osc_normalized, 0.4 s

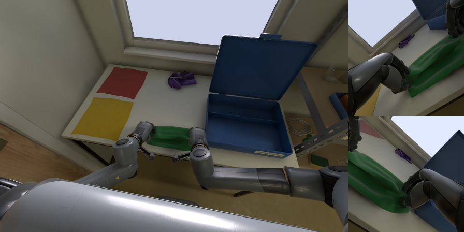R 434 -24 829, 27 2 -96, 96 7 27, 16, tips 17 31 124, 25 64 125, 6 63 125, -14 62 121. L 423 178 829, 26 -5 -96, -96 5 -26, 13, tips 17 -31 123, 25 -61 124, 6 -60 124, -14 -63 122. Base. Head 10 56. Camera 120 12 1476, 55 10 -83, 17 -99 0

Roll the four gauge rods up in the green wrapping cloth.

[-0.009, 0.005, 0.019, 0.003, -0.081, 0.001, 0.56, 0.000, 0.011, 0.000, 0.003, -0.010, -0.002, 0.000, -0.011, -0.002, -0.005, 0.008, -0.003, -0.015, -0.014, 0.020, -0.022, -0.087, -0.024, 0.57, -0.002, -0.013, 0.001, 0.001, 0.018, 0.002, 0.000, -0.021, -0.001, 0.000, 0.000, 0.000, 0.000, 0.000, 0.000, 0.000, 0.000]
